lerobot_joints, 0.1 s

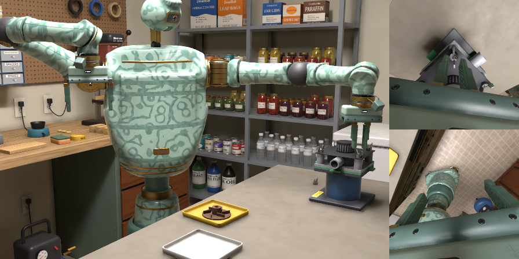R joints 145 54 -123 124 -93 101 -151, 362 -242 332, 0 0 -100, 0 -100 0, 110. L joints 96 60 -89 52 -126 111 -60, 514 567 208, -1 -1 -100, -27 -96 1, 20. Torso joints 373. Base. Camera 1687 -214 493, -96 21 -18, 22 98 0
{"right_j1.pos": 145.3, "right_j2.pos": 53.9, "right_j3.pos": -122.7, "right_j4.pos": 124.1, "right_j5.pos": -92.9, "right_j6.pos": 100.8, "right_j7.pos": -150.8, "right_grip.pos": 100, "left_j1.pos": 95.6, "left_j2.pos": 60.4, "left_j3.pos": -89.4, "left_j4.pos": 52.3, "left_j5.pos": -126.1, "left_j6.pos": 110.9, "left_j7.pos": -60.0, "left_grip.pos": 18, "t1.pos": 372.7, "forward.pos": 0.0, "left.pos": 0.0, "turn_left.pos": 0.0}

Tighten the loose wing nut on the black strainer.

{"right_j1.pos": 145.3, "right_j2.pos": 53.8, "right_j3.pos": -122.7, "right_j4.pos": 124.0, "right_j5.pos": -92.9, "right_j6.pos": 100.8, "right_j7.pos": -150.8, "right_grip.pos": 100, "left_j1.pos": 94.4, "left_j2.pos": 60.4, "left_j3.pos": -89.1, "left_j4.pos": 52.2, "left_j5.pos": -125.6, "left_j6.pos": 109.6, "left_j7.pos": -59.5, "left_grip.pos": 18, "t1.pos": 372.7, "forward.pos": 0.0, "left.pos": 0.0, "turn_left.pos": 0.0}
